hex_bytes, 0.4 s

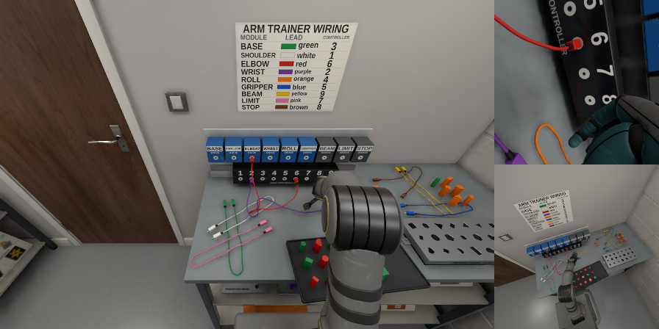R 310 590 514, 51 86 3, -5 0 100, 14, tips 13 21 105, 13 58 105, 6 36 62. Base. Camera 667, 0 63 77, 100 0 0

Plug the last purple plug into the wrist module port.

7C77DC9AA78973B6EDD38800800800800800800800800800800800800
